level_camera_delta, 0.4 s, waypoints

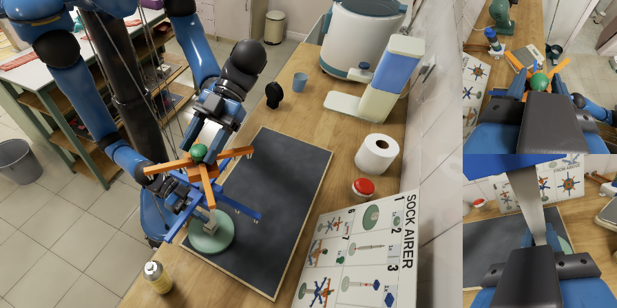R -72 688 350, 84 27 -48, -49 0 -87, 26. L -71 399 345, -47 54 -70, -83 0 56, 53. Base. Camera 1832, 0 76 65, 100 0 0

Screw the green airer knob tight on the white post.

R499500500500500499488 L502499500500424500500 B500500500
